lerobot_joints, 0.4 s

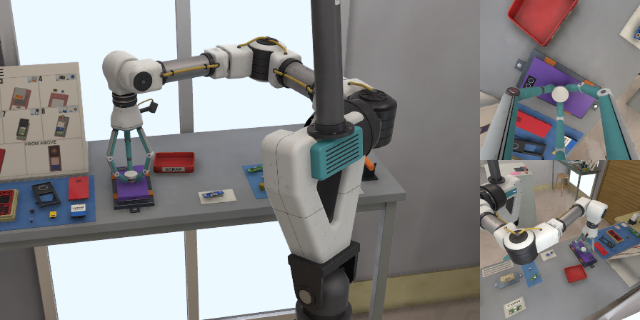R joints 100 17 -88 97 93 -93 -65, 599 43 39, 0 0 -100, -82 57 0, 23, tips 0 -18 199, 15 9 199, -15 9 199. Torso joints 253. Base. Camera -672 978 901, 61 -64 -46, -72 -69 0
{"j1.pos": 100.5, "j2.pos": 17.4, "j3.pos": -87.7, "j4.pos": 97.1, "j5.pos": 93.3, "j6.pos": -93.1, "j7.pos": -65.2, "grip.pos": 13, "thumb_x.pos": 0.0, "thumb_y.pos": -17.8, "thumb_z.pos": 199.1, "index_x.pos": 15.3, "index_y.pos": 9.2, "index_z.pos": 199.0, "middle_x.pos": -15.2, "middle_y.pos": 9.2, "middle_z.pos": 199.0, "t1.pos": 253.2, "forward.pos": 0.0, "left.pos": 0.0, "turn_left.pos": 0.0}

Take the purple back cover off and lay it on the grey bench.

{"j1.pos": 101.5, "j2.pos": 17.3, "j3.pos": -86.7, "j4.pos": 96.9, "j5.pos": 94.3, "j6.pos": -94.1, "j7.pos": -65.1, "grip.pos": 4, "thumb_x.pos": 0.0, "thumb_y.pos": -3.7, "thumb_z.pos": 194.0, "index_x.pos": -0.3, "index_y.pos": -0.5, "index_z.pos": 192.7, "middle_x.pos": 0.5, "middle_y.pos": -0.6, "middle_z.pos": 192.7, "t1.pos": 253.4, "forward.pos": 0.1, "left.pos": -0.1, "turn_left.pos": 0.0}
